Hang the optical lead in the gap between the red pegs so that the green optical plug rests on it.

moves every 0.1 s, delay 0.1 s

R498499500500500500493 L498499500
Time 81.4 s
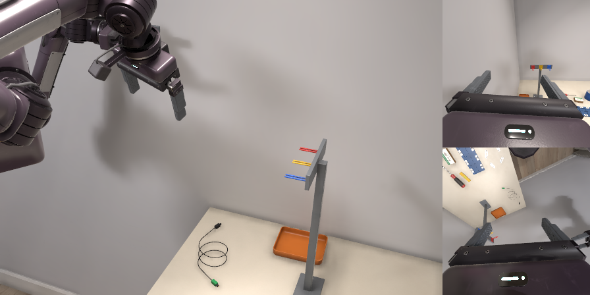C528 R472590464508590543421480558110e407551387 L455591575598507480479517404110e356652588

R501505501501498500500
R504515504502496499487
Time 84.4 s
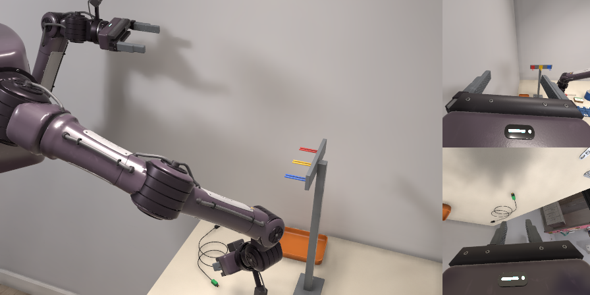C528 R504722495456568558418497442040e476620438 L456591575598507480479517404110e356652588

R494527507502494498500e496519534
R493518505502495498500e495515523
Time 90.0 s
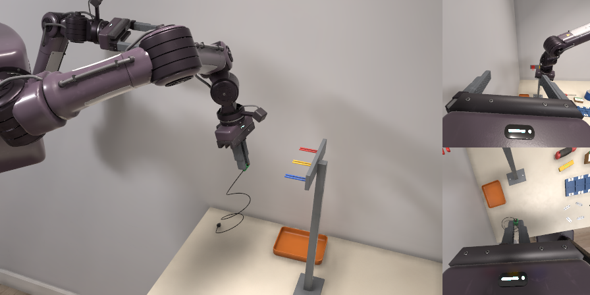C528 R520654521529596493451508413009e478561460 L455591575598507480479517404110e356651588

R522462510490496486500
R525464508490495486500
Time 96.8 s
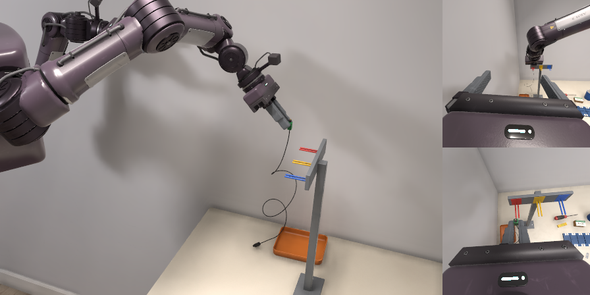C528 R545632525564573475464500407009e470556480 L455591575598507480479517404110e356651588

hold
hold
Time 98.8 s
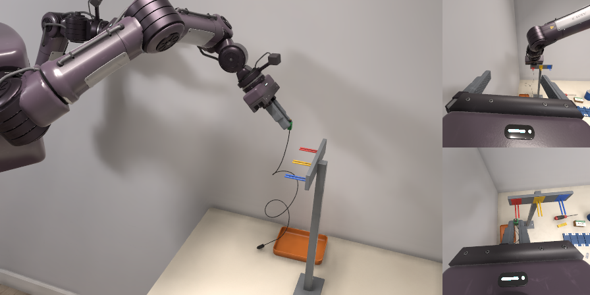C528 R545632525564573475464500407009e470556480 L455591575598507480479517404110e356651588

hold
hold
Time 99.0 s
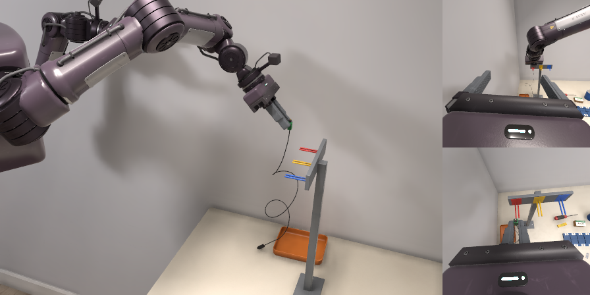C528 R545632525564573475464500407009e470556480 L455591575598507480479517404110e356651588

R500504497
R501509496
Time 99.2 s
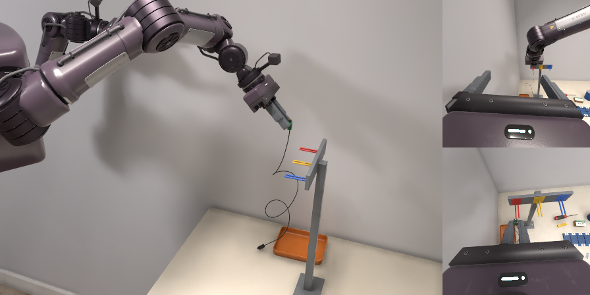C528 R545632525564573475464500407009e470556480 L455591575598507480479517404110e356651588

R502513496501501501500
R503514496501501502500
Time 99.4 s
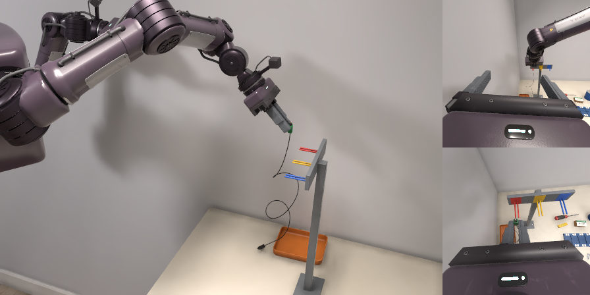C528 R546635524563573475463500407009e471557480 L455591575598507480479517404110e356651588

R505514495
R506513495501500501500
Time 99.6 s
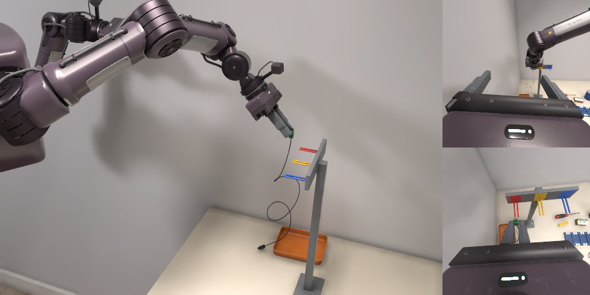C528 R547639524562574475463500407009e471559480 L455591575598507480479517404110e356651588

R506509495501500501500
R505504495
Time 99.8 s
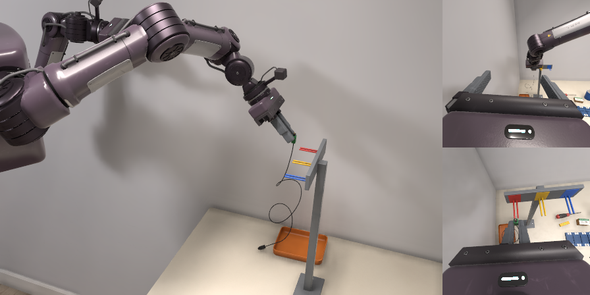C528 R549641523562575476463500407009e472561480 L455591575598507480479517404110e356651588

R505503496
R506501496
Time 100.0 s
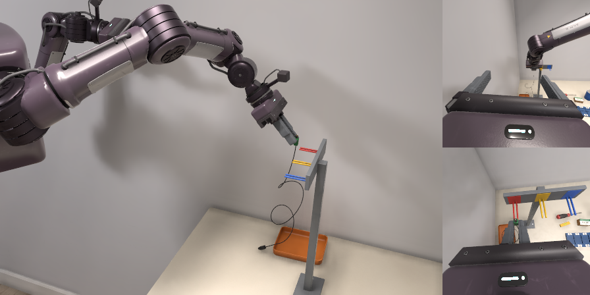C528 R550642522561575476463500407009e473561479 L455591575598507480479517404110e356651588

R506500496
R507499495
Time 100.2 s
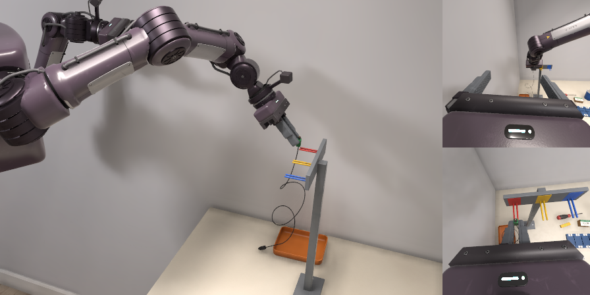C528 R552642521561575476463500407009e473562479 L455591575598507480479517404110e356651588

R509499494
R511499494
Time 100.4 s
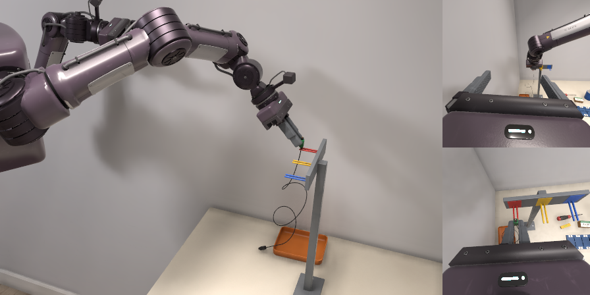C528 R554642520561575476463500407009e473563479 L455591575598507480479517404110e356651588

R510500494
R509501494
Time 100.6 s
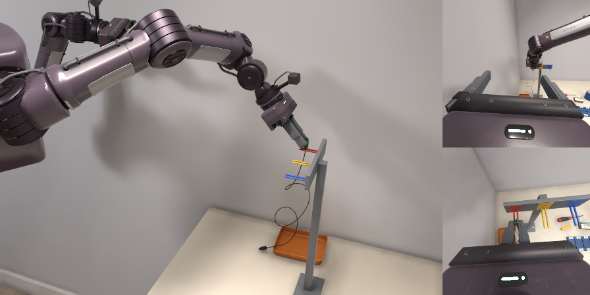C528 R557642519561575476463500407009e474564479 L455591575598507480479517404110e356651588

R506501496
R502501498
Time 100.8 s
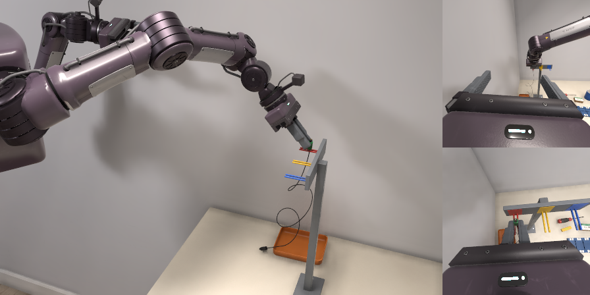C528 R559643519561575476463500407009e474565479 L455591575598507480479517404110e356651588

hold
hold
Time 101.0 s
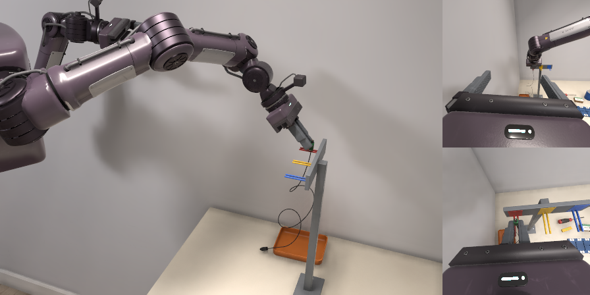C528 R559643519561575476463500407009e474565480 L455591575598507480479517404110e356651588

hold
hold
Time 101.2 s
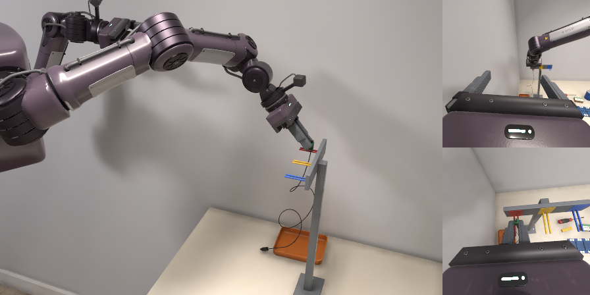C528 R559643519562575476463500407009e474565480 L455591575598507480479517404110e356651588

R499500498
hold
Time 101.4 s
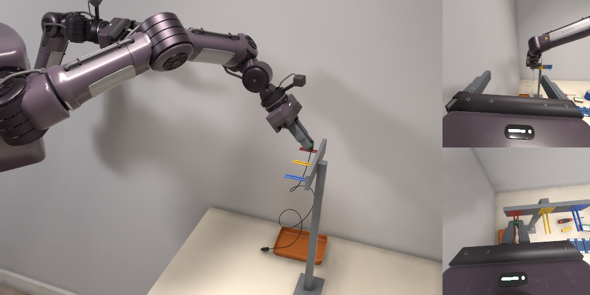C528 R559643519562575476463500407009e474565479 L455591575598507480479517404110e356651588

hold
hold
hold
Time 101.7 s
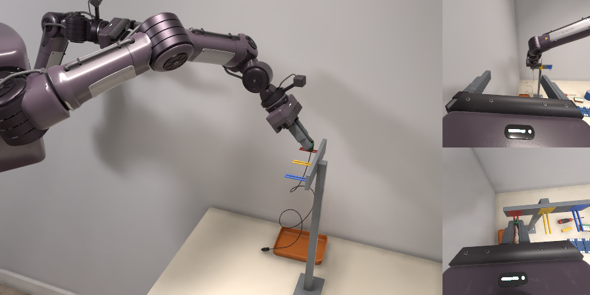C528 R559643519562575476463500407009e474565479 L455591575598507480479517404110e356651588

hold
hold
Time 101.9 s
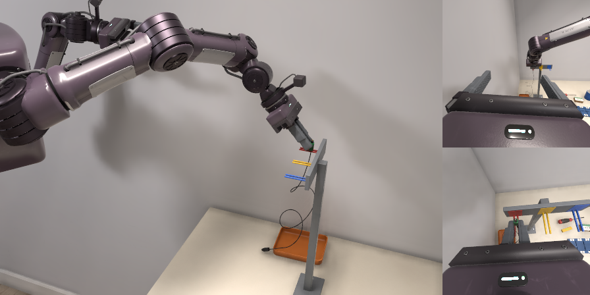C528 R559643519562575476463500407009e474565479 L455591575598507480479517404110e356651588

hold
hold
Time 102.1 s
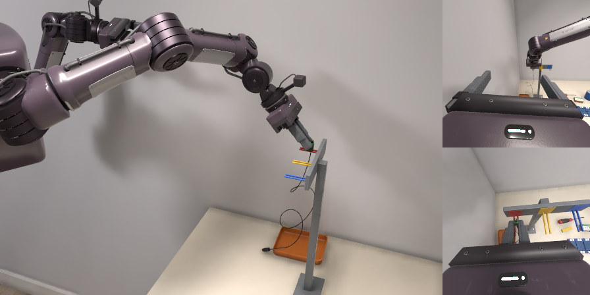C528 R559643519562575476463500407009e474565479 L455591575598507480479517404110e356651588

hold
hold
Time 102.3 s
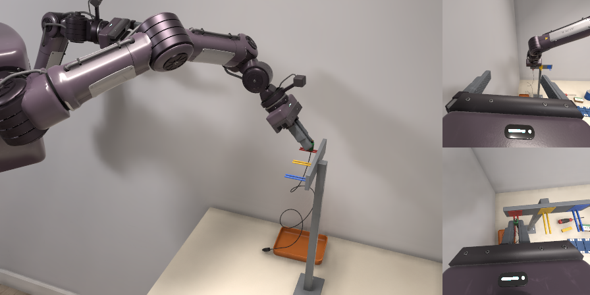C528 R559643519562575476463500407009e474565479 L455591575598507480479517404110e356651588

hold
hold
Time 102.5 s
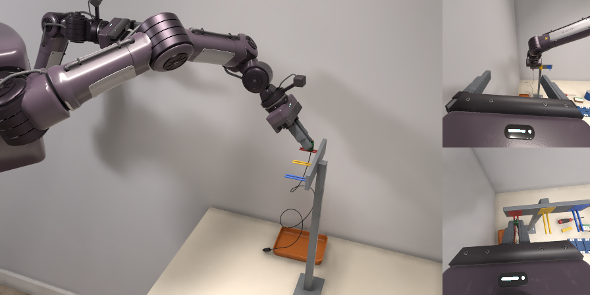C528 R559643519562575476463500407009e474565479 L455591575598507480479517404110e356651588

hold
R499499499500500501521
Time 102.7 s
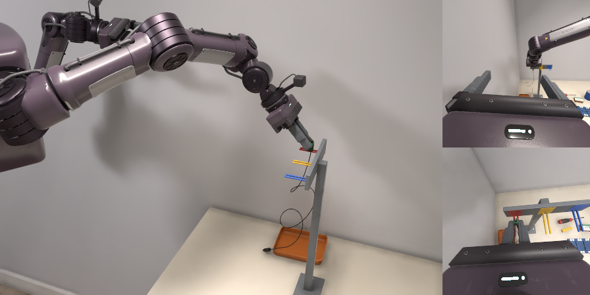C528 R559643519562575476463500407009e474565479 L455591575598507480479517404110e356651588

hold
hold
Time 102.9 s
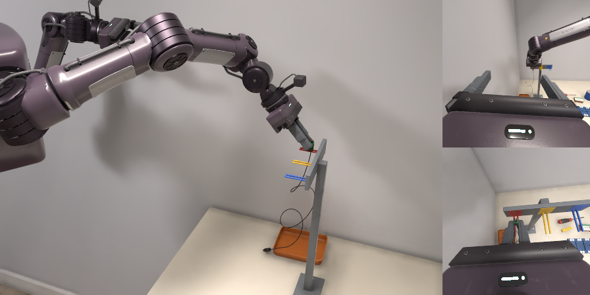C528 R559643519561575476463500407009e474565480 L455591575598507480479517404110e356651588

hold
R498499498
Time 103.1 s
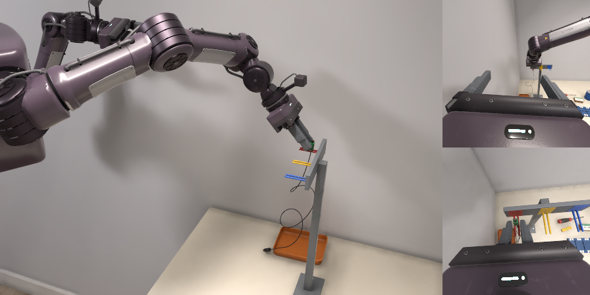C528 R559643519561576476463500407030e474565480 L455591575598507480479517404110e356651588

hold
hold
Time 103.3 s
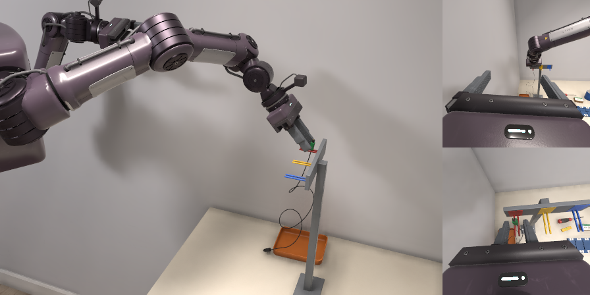C528 R559643519561576476463500407030e474565480 L455591575598507480479517404110e356651588

R497496500
R494492501
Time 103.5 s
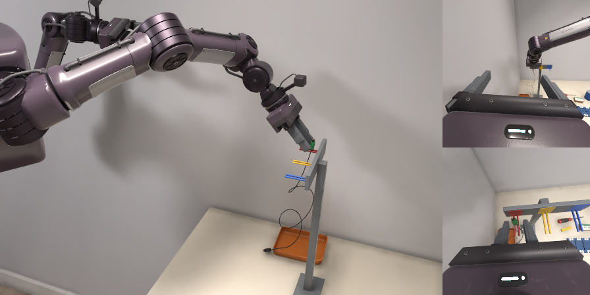C528 R559643519561576476463500407030e474565480 L455591575598507480479517404110e356651588

R488486503
R482481505500500499530
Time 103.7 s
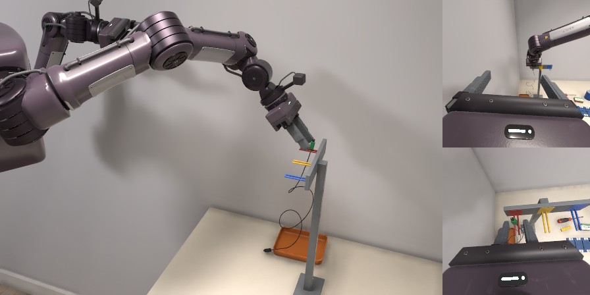C528 R557641519561576476463500407030e473562479 L455591575598507480479517404110e356651588

R475479507
R470479509500501500540
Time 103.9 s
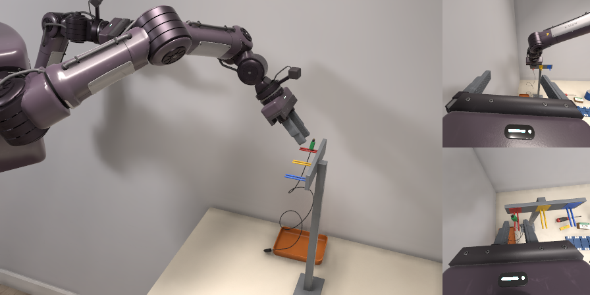C528 R553636521562575476463500407030e472558478 L455591575598507480479517404110e356651588

R467480511500501501540
R466482513500500501540
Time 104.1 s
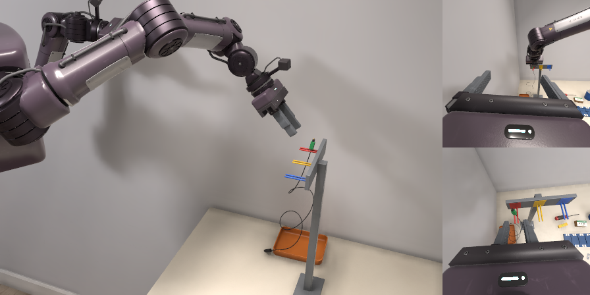C528 R548633523562575476463500407032e471557478 L455590575598507480479517404110e356651588

R469486511500500500540e488487509
R473490509500500500540e485486511
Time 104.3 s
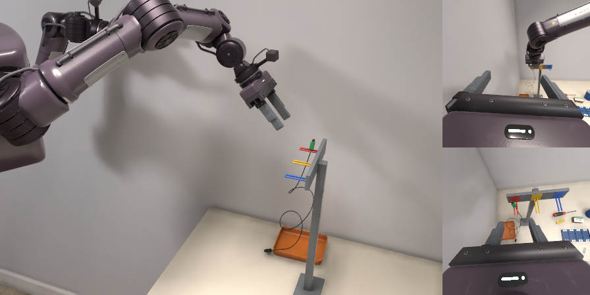C528 R539628527561575476463500407068e467551480 L455591575598507480479517404110e356651588

R479492506500500500540e487489510
R484495504e491494508
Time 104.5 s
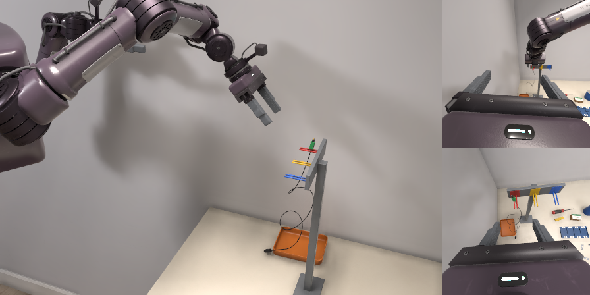C528 R533626529561575476463500407071e464548481 L455591575598507480479517404110e356652588

R491497501
hold
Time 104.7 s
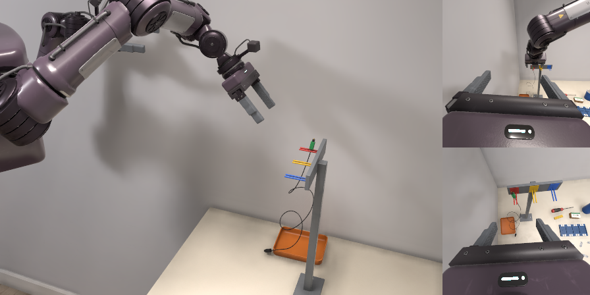C528 R530625530561575476463500407100e463547482 L455591575598507480479517404110e356652588

hold
hold
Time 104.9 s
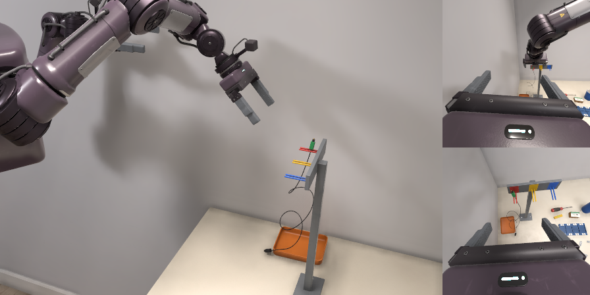C528 R530625530561575476463500407110e463547482 L455591575598507480479517404110e356652588

hold
hold
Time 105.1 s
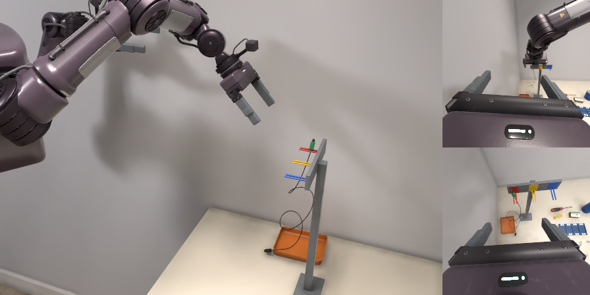C528 R530625530561575476463500407110e463547482 L455591575598507480479517404110e356652588

hold
hold
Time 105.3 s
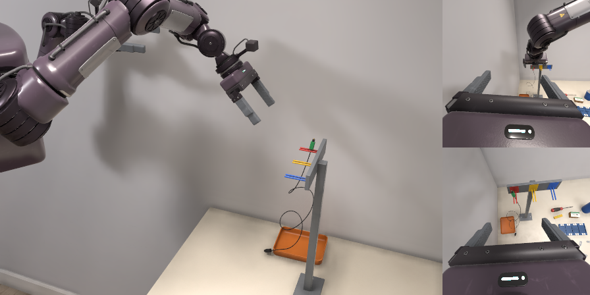C528 R530625530561575476463500407110e463547482 L455591575598507480479517404110e356652588

hold
hold
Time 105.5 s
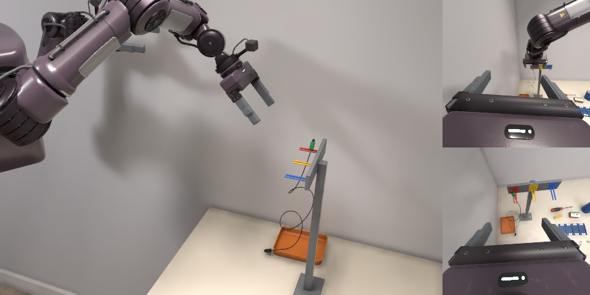C528 R530625530561575476463500407110e463547482 L455591575598507480479517404110e356652588

hold
R499500499
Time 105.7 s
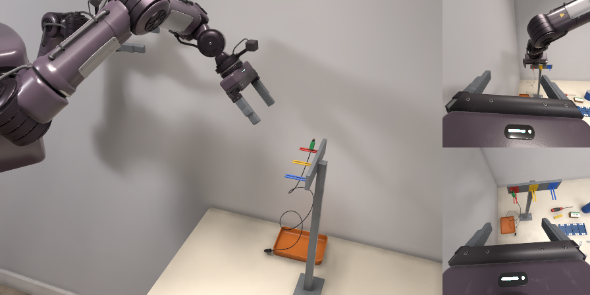C528 R530625530561575476463500407110e463547482 L455591575598507480479517404110e356652588

done
